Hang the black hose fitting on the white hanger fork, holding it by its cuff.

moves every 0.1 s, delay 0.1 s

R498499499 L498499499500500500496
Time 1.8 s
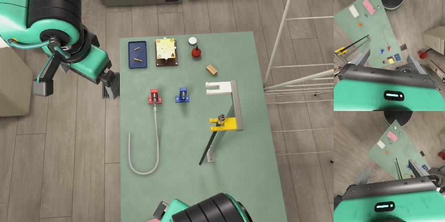C569 R509645249500600500414500551110e542607163 L458652324500600500414500551110e366603310

L502501499501501499500
L507503498502504496491
L513506496504507494500
L519508495506508492490
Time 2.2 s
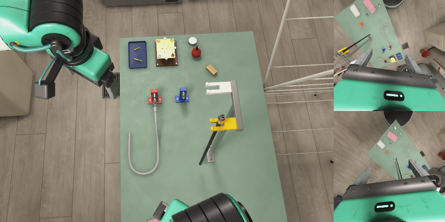C569 R509645249500600500414500551110e542607163 L460653324504600502416502554097e366604310

L523510495507510490500
L526511494507511489490
L527512494508512488500e505506504
L527511494508512488490e505505503
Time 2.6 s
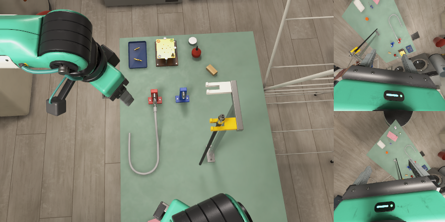C569 R509645249500600500414500551110e542607163 L471657322519598511426507566077e367606312

L526510494508512488500e505507505
L526510494508512488490e506509506
L527511494508512488500e507510506
L527511493507512488490e508511506
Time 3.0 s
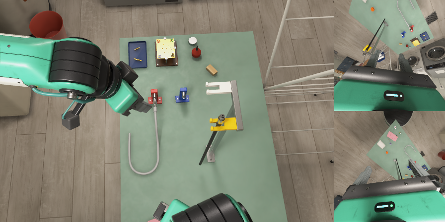C569 R509645249500600500414500551110e542607163 L484663319538591517441510580057e369608313

L527510493507511488500
L526510493508511488493
L526510493508512488500
L526510492508512488500
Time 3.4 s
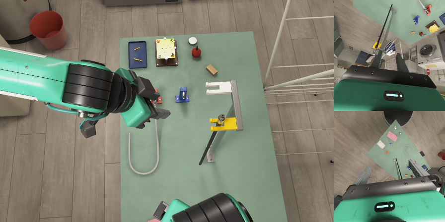C569 R509645249500600500414500551110e542607163 L496667317556581519457509590040e373612315

L526509492508512488500
L526510492507512488500
L524509493507511489500e512513505
L519507494506509490500e511510503
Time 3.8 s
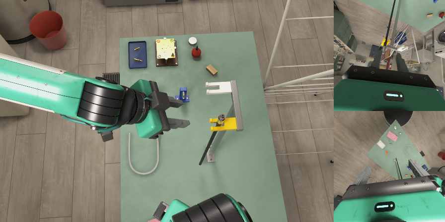C569 R509645249500600500414500551110e542607163 L508672313571568515475504597040e377618318

L513504495504507493500
L508503496503504495500
L504500498502502497500
hold
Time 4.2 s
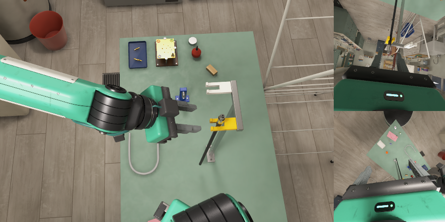C569 R509645249500600500414500551110e542607163 L514674312579560513484500599040e381621319

hold
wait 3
L496499499
hold
hold
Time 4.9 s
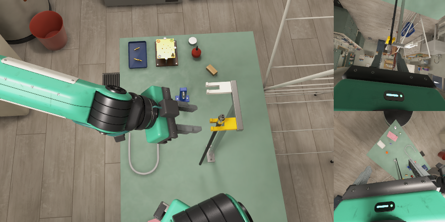C569 R509645249500600500414500551110e542607163 L514674312579560513484500599040e381621319

hold
hold
L504505501
L510513502
L515519502
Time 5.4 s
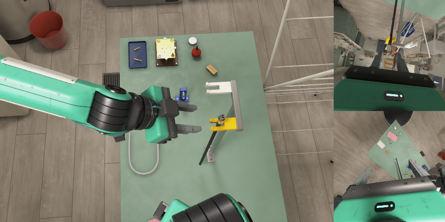C569 R509645249500600500414500551110e542607163 L515675312579560513484500599040e382622319

L518520503500500500494
L518519503
L516516502500501499489
L511512501
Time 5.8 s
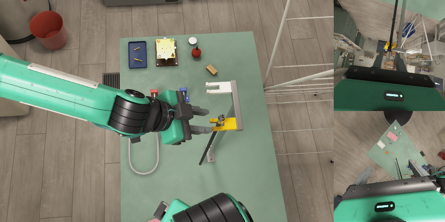C569 R510645249500600500414500551110e542607163 L523684313579561512484500599034e390628319

L508508501500500500495
L505504501
L502502500
L500501500
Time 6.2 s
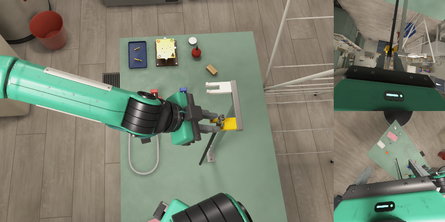C569 R509645249500600500414500551110e542607163 L528688314579561512485500599023e395631319

hold
hold
L498499499500500499477
hold
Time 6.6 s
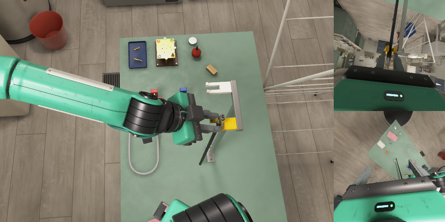C569 R509645249500600500414500551110e542607163 L528689314579560512485500599023e395632319

hold
hold
hold
hold
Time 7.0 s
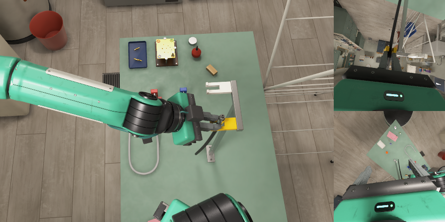C569 R509645249500600500414500551110e542607163 L528689314579560512485500599013e395632319

hold
hold
hold
hold
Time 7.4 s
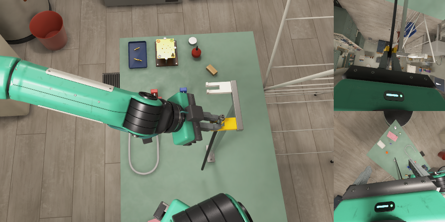C569 R509645249500600500414500551110e542607163 L528689314579560512485500599013e395632319

L498496499
L497492499
L492491499
L486493499
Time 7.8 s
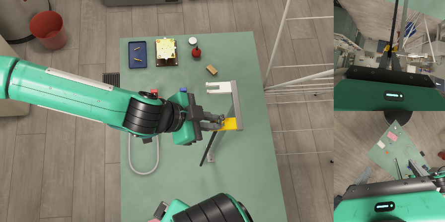C569 R509645249500600500414500551110e542607163 L528687314579560512485500599013e395631319

L480495499e487492502
L478498499e485494503
L480499505
L485500511
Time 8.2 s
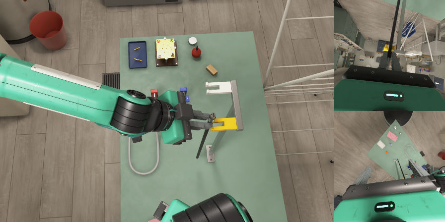C569 R509645249500600500414500551110e542607163 L522686314579560512485500599013e389628320

L490500517
L493500519
L495499521
L496499520
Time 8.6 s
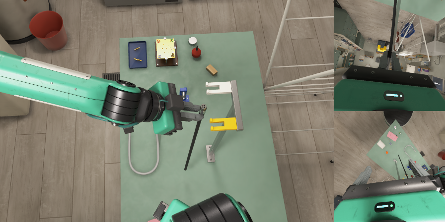C569 R509645249500600500414500551110e542607163 L517686321579560512485500599013e384630322

L498499520
L499498520
L500498521
L501499520
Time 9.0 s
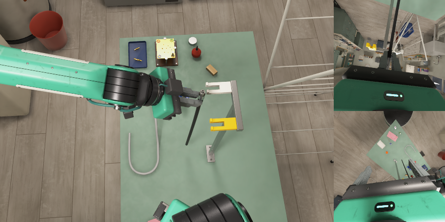C569 R509645249500600500414500551110e542607163 L517686330579560512485500599013e382634324

L502499518
L503499515
L501499508
R498499499 L499498502
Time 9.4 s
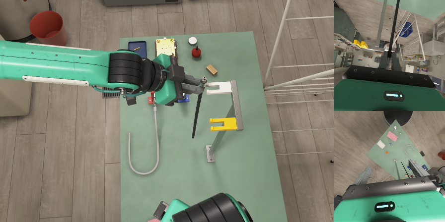C569 R509645249500600500414500551110e542607163 L519686338579560512485500599013e383639326

hold
hold
hold
hold
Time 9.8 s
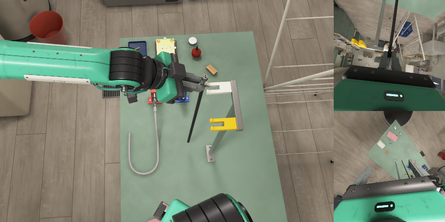C569 R509645249500600500414500551110e542607163 L519686339579560512485500599013e383639326

hold
hold
L498499499
hold
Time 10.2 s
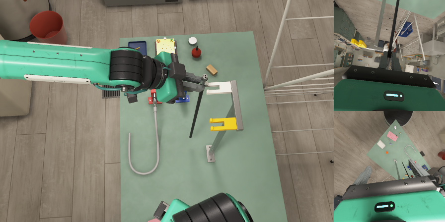C569 R509645249500600500414500551110e542607163 L519686339579560512485500599013e383639326

hold
hold
hold
hold
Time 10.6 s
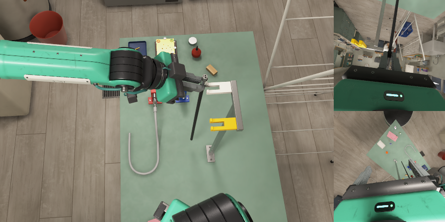C569 R509645249500600500414500551110e542607163 L519686339579560512485500599013e383639326

L501499499
L504500499
L508500500
L511499500e515505497
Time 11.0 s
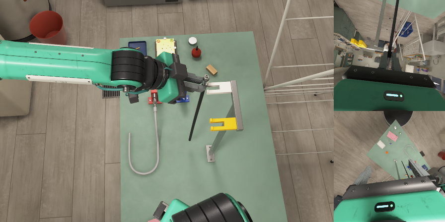C569 R509645249500600500414500551110e542607163 L520686339579560512485500599013e385640326

L512499499e516504496
L510500500
L507503500
L504504500
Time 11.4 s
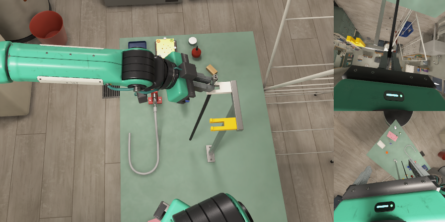C569 R510645249500600500414500551110e542607163 L526687339579560512485500599013e390641324

L501504500
L499503499
hold
hold
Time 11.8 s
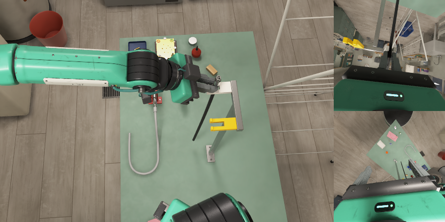C569 R509645249500600500414500551110e542607163 L527689339579560512485500599013e392642324

hold
hold
hold
hold
